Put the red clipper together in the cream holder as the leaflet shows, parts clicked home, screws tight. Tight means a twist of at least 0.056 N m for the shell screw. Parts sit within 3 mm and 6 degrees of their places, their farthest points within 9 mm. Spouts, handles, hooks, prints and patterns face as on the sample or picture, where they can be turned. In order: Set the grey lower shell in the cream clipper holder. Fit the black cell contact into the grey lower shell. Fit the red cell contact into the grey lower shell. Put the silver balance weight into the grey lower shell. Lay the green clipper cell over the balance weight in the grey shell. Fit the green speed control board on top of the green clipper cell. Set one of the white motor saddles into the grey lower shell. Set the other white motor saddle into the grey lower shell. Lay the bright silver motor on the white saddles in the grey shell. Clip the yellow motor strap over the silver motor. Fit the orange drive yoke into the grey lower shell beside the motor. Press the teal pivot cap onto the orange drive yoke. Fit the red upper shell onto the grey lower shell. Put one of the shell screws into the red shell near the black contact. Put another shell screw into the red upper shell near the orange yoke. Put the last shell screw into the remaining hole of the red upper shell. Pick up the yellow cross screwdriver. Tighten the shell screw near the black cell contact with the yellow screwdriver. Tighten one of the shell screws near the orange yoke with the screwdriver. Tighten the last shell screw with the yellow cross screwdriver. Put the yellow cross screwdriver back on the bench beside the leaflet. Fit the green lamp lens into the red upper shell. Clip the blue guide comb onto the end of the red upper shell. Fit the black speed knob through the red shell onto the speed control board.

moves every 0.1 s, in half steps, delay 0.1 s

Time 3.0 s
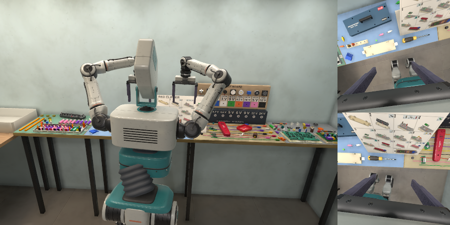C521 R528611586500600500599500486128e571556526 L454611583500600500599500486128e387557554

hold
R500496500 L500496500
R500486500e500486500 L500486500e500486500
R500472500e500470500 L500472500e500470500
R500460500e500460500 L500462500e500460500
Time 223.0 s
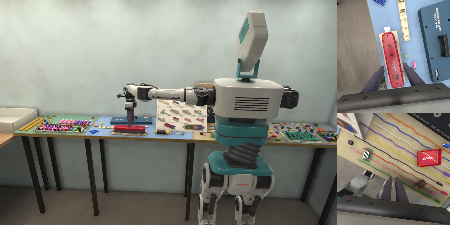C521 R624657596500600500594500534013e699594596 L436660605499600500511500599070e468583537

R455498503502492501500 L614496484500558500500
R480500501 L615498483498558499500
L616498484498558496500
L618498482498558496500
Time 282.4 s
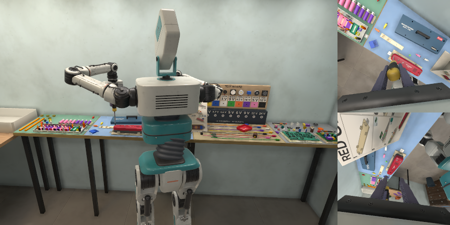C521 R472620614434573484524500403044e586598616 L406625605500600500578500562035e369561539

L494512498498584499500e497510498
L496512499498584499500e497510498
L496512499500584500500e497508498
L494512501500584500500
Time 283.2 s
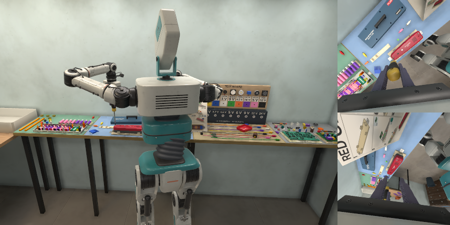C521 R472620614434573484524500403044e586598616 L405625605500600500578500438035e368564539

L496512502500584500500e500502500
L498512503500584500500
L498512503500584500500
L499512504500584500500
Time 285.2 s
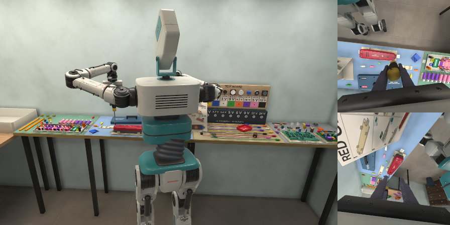C521 R471620615434573483524500403044e586598616 L405625607499600500403499475035e369566542

L497498498500420500500
L497500498499418502500e501490496
L498498496499418502500
L499498497500420500500
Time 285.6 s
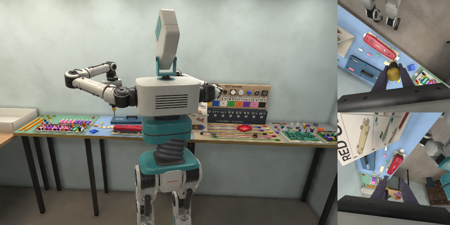C521 R471620615434573484524500403044e586598616 L404624607500600500432500427035e369565541

L499500497500420500500
L498500496500418500500e498494492
L501498496500418500500
L501498496500418500500
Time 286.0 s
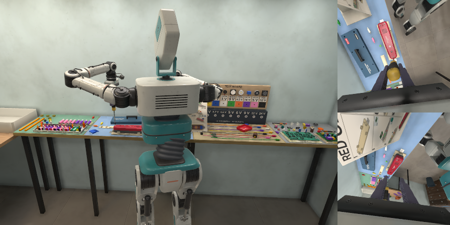C521 R471620615434573484524500403044e586598616 L404624606500600500487500401035e369565540

L501500496500418500500
L501500498500418500500e501492496
L502498497500418500500
L502498497500418500500
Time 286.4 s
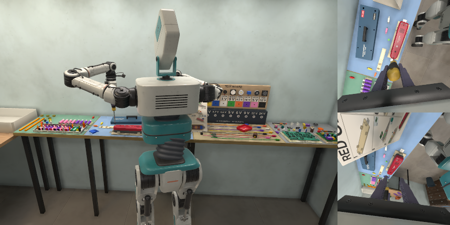C521 R471620614434573484524500403044e586598616 L404624605500600500548500412035e369564539

L502500497500418500500e501494498
L504500498500418500500
L506498499500420500500
L504498501500420500500e503490499
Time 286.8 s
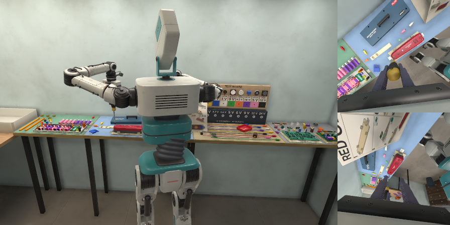C521 R471620614434573484524500403044e586598616 L405624604500600500591500458035e369562539

L503500499500418500500
L503500499500418500500
L503500499500418500500
L504498501500418500500e503490499
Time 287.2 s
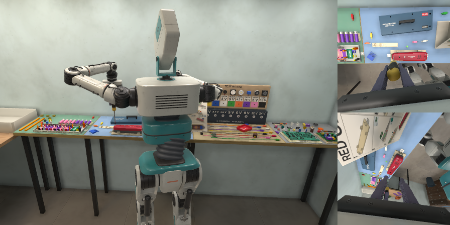C521 R471620614434573484524500403044e586598616 L405624604500600500599500511035e369561539

L503498502500418500500
L503498502500418500500
L503500502501418498500e503490499
L502500504501418498500
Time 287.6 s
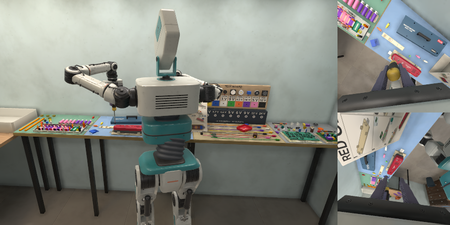C521 R471620614434573484524500403044e586598616 L406624605500600499569501573035e370560539

L502498504500418500500
L502500504500418500500
L501500503500418500500e504490501
L501500503500424500500
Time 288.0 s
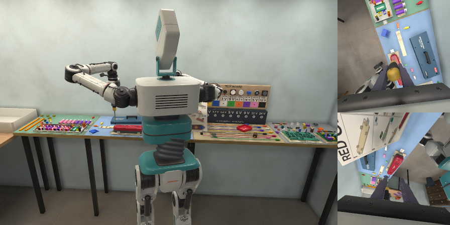C521 R471620615434573484524500403044e586598616 L407624606500600500513500599035e370558540

L499504502500454500500
L500510500500484500500
L500512500
L501510498500506500500
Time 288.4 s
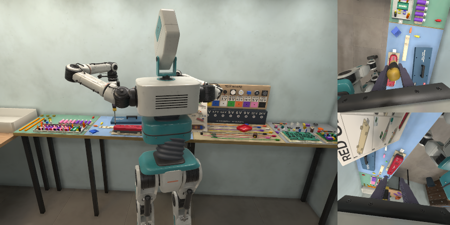C521 R471620615434573484524500403044e586598616 L406625606500600500476500597035e371557540

L501510498500536500500
L499508497498568499500
L498508496498582499500e497506498
L498508496498584499500e496506495
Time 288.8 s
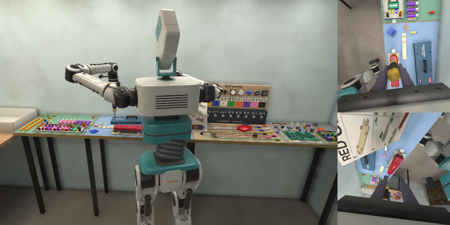C521 R472620614434573484524500403044e586598616 L407626606499600500494500600035e371558540

L498508496500584500500e494510494
L498508496500584500500e495512497
L495508497498584499500e495510497
L495508497498586499500e495512497
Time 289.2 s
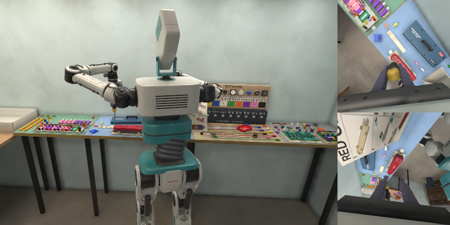C521 R472620614434573484524500403044e586598616 L406626605500600500560500580035e370559539

L495508497500586500500e497510498
L497508498500584500500e497508498
L496508499500584500500e497510498
L496508499498584499500e497510498
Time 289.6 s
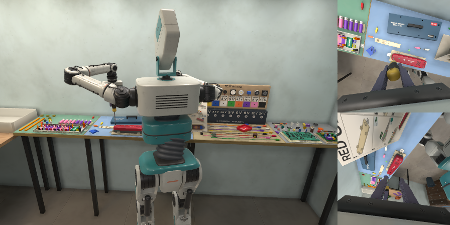C521 R472620614434573484524500403044e586598616 L406626604500600500596500528035e369561539

L494508501498584499500e497508498
L496508499500586500500
L496508499500586500500
L496508502500584500500
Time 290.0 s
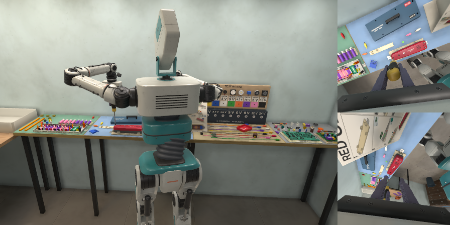C521 R472620614434573484524500403044e586598616 L405626604500600500594500466035e369562539

L496508502498584499500
L496508502500584500500e501504503
L496508502500584500500e500502500
L498508503500586500500e499504502
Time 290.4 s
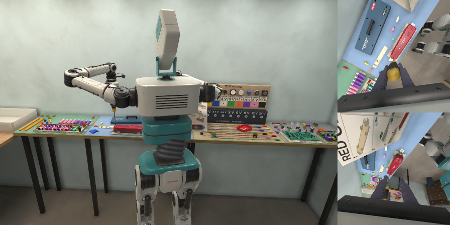C521 R472620614434573484524500403044e586598616 L404626605500600500555500417035e369564539

L498508503500586500500e499508504
L499508504500584500500e499506502
L499508504500584500500e501506506
L499508504500586500500e499506502
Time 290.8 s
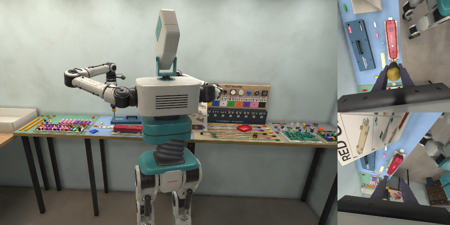C521 R472620614434573484524500403044e586598616 L404626606500600500495500400035e369564540

L501508503500584500500e499506502
L501508503500584500500e499508504
L502508504500586500500e499508504
L502508504498584499500e499506502
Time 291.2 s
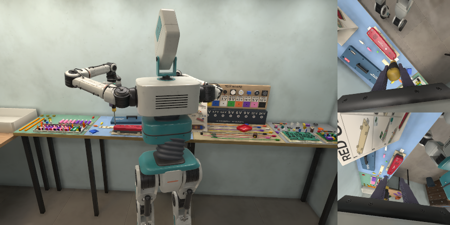C521 R472620614434573484524500403044e586598616 L404626606500600500437500422035e369565541

L502508501499584497500e498506499
L502508501501580498500
L503508499500550500500
L500508500500518500500
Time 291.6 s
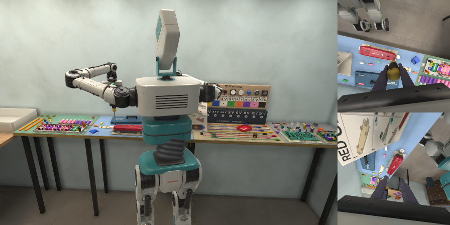C521 R472620614434573484524500403044e586598616 L405626607500600500406500467035e369566542

hold
hold
L500498500500494500500
L500490500500484500500
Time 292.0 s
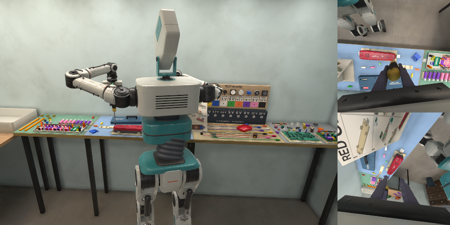C521 R472620614434573484524500403044e586598616 L405626607500600500402500481035e369566542

L498490499500458500500
L496494499500432500500
L496496499500420500500e501492496
L497498498500418500500
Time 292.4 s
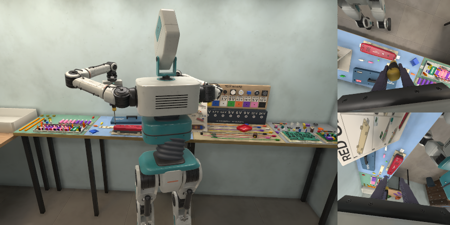C521 R472620614434573484524500403044e586598616 L405625607500600500412500452035e369566542

L498500496500420500500
L498500496500420500500
L499498497500418500500e501490496
L499498497500418500500
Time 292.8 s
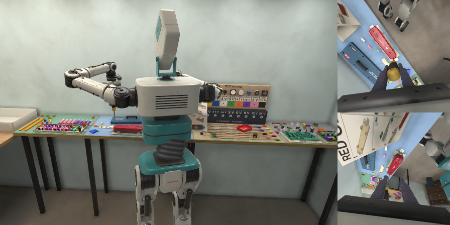C521 R471620614434573484524500403044e586598616 L404624606500600500457500410035e369565540

L501500496500418500500
L499500494500418500500
L501500496500418500500e501492496
L502498497500418500500
